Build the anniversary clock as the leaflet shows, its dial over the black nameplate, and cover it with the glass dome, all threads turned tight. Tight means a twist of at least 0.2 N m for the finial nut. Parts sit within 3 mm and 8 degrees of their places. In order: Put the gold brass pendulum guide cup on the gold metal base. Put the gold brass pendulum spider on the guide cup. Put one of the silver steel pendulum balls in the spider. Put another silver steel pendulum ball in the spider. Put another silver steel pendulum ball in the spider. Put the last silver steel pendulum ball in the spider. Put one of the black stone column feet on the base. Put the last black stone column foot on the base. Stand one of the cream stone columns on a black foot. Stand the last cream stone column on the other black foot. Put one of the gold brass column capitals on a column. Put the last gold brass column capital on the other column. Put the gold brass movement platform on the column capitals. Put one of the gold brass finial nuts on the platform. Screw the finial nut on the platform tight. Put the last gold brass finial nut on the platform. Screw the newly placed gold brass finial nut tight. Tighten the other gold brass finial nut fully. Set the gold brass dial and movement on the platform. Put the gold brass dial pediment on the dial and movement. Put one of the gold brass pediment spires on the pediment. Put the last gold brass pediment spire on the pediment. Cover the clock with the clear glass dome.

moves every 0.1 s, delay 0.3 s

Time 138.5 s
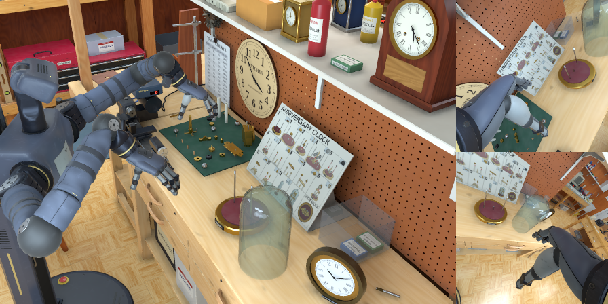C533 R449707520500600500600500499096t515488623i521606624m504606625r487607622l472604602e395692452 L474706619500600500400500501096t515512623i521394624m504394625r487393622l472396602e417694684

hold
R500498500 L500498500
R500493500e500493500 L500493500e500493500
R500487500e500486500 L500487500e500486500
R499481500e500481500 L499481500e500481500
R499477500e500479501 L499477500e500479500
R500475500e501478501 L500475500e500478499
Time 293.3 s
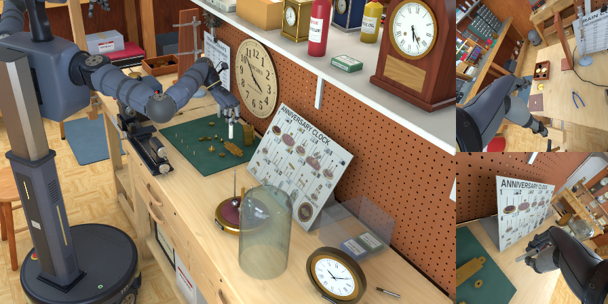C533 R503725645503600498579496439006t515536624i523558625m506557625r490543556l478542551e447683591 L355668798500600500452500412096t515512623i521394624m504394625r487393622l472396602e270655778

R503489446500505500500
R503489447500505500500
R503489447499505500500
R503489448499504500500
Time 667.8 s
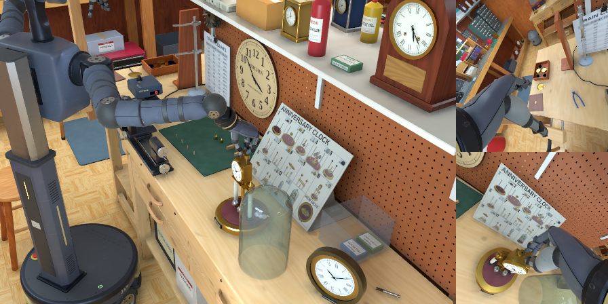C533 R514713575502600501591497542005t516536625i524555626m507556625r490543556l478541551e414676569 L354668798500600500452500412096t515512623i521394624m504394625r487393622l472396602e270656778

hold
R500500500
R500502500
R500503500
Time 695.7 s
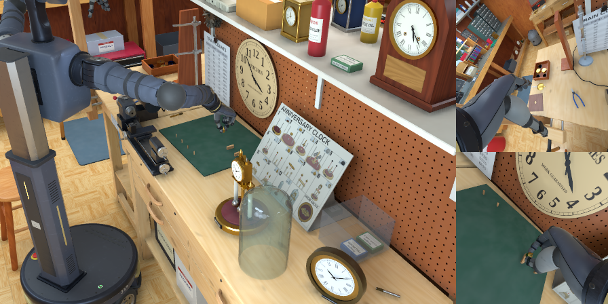C533 R497756684500600500578500562001t515535624i516558625m507545563r490543556l478541551e453677598 L355668798500600500452500412096t515512623i521394624m504394625r487393622l472396602e270656778

R508477453500500500500
R508477453t502511496i501490497e469492477
R508477453
R508477453500500500500
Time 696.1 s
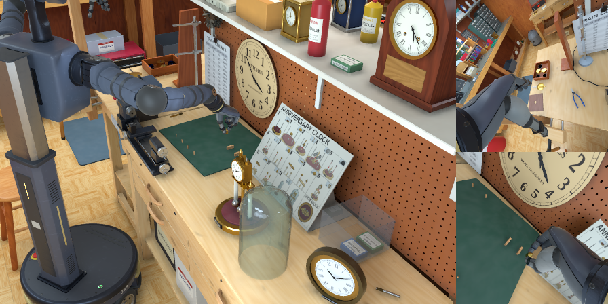C533 R500745664500600500579500562001t515535624i516558625m507545563r490543556l478541551e440672584 L354668798500600500452500412096t515512623i521394624m504394625r487393622l472396602e270656778

R507477453
R507476454500501499500
R508477453e480506490
R508478453e484509492
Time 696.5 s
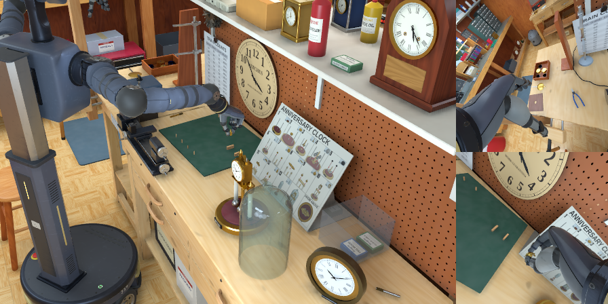C533 R503735643500600501579499561001t516536624i516559625m507545563r490543556l478541551e427669575 L354668798500600500452500412096t515512623i521394624m504394625r487393622l472396602e270656778

R508478453
R508478452
R508477453
R507477453
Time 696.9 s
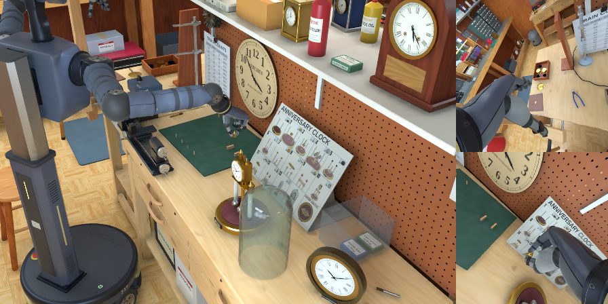C533 R507724622501600501580498561001t516536624i516559626m507545563r490543556l478541551e417671570 L354668798500600500452500412096t515512623i521394624m504394625r487393622l472396602e270656778

R508478453500501500500
R508479453
R508479453
R508479455t501509497i502488496
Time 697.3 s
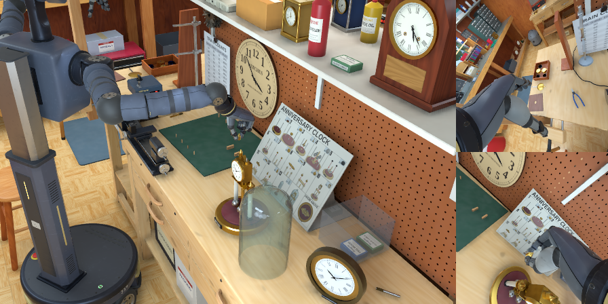C533 R510714601501600501579498561001t516536624i516559626m507545563r490543556l478541551e415672569 L354668798500600500452500412096t515512623i521394624m504394625r487393622l472396602e270656778

R506483464
R504489474
R503497482
R502505488
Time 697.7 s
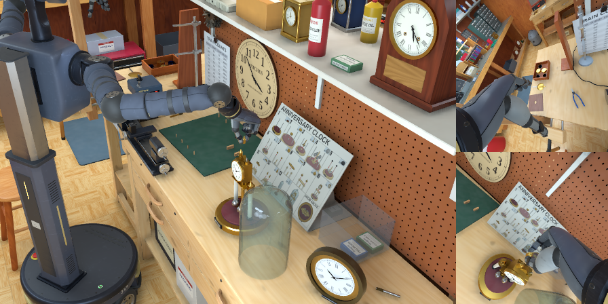C533 R514705580501600502580498560001t516536624i516559625m507545563r490543556l478541551e419671571 L354668798500600500452500412096t515512623i521394624m504394625r487393622l472396602e270656778

R501512494
R500516497
R500517499
R500516500
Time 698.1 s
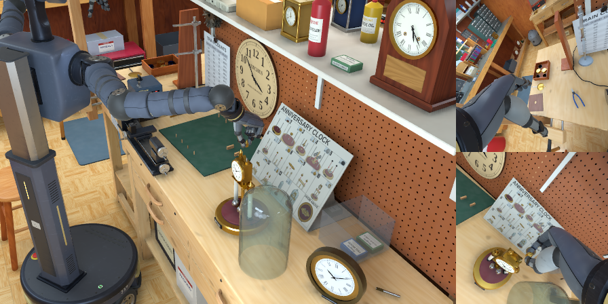C533 R515703571501600501580498560001t516536624i516558625m507545563r490543556l478541551e423671572 L354668798500600500452500412096t515512623i521394624m504394625r487393622l472396602e270656778

R500510500
hold
hold
hold
